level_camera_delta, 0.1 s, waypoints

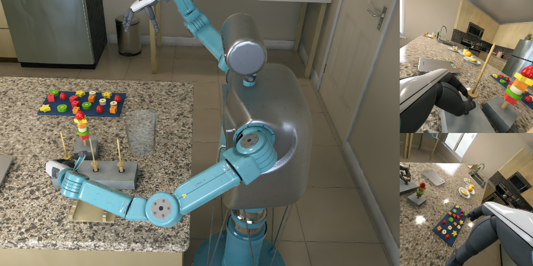R -200 607 1403, 0 100 0, -100 0 -1, 96, tips 15 -12 123, 21 106 124, 4 106 125. L -423 913 977, 8 50 86, 99 2 -10, 0, tips 16 -35 124, 17 -56 125, 6 -45 63. Base. Camera 991, 2 62 79, 100 -4 0

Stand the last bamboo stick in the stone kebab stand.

R500501500501500500500 L500499500500500500499t502488496i502512496m500500500 B500500500
